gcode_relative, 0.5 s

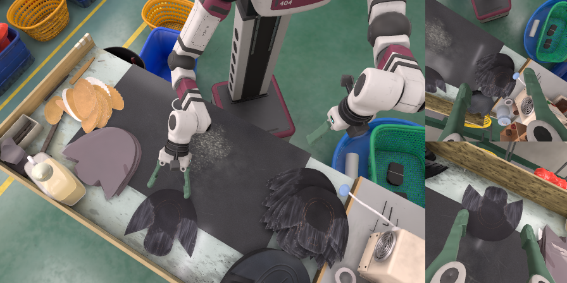R 498 -500 98, 65 -39 -65, -51 -86 0, 100. L 523 -63 307, 0 0 -100, 0 100 0, 100. Camera 737 -430 993, -36 10 -93, 25 97 0

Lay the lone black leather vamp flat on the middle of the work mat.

T1 G91 G1 X18.5 Y-1.7 Z-44.2 A0.1 B0.0 C-0.5 S88.0
